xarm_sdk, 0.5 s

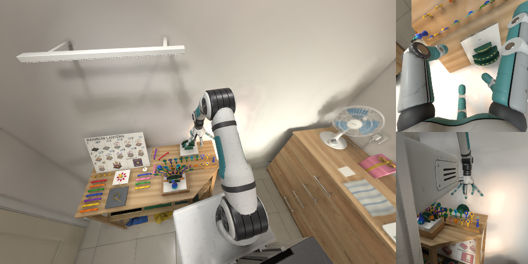R 646 -57 215, 4 -1 -100, 100 -1 4, 94, tips 0 -55 147, 111 -36 131, 32 45 146, -32 44 146, -114 -37 128. Base. Camera 18 161 1037, 63 -22 -74, -32 -95 0
arm.set_servo_cartesian([645.6, -56.9, 215.0, 177.7, 0.6, 89.7])
arm.set_gripper_position(506)
arm.move_thumb(0.0, -55.2, 146.6)
arm.move_index(111.2, -36.3, 130.7)
arm.move_middle(32.2, 44.5, 146.1)
arm.move_ring(-32.2, 44.5, 146.1)
arm.move_little(-113.5, -36.7, 128.5)
base.move(0.0, 0.0, 0.0)

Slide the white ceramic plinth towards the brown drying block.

arm.set_servo_cartesian([703.6, -26.0, 182.5, 177.1, 0.1, 79.9])
arm.set_gripper_position(508)
arm.move_thumb(0.0, -55.4, 146.6)
arm.move_index(113.0, -36.8, 128.9)
arm.move_middle(32.3, 44.9, 146.1)
arm.move_ring(-32.3, 44.9, 146.1)
arm.move_little(-112.0, -36.8, 128.9)
base.move(0.1, -0.1, 0.0)
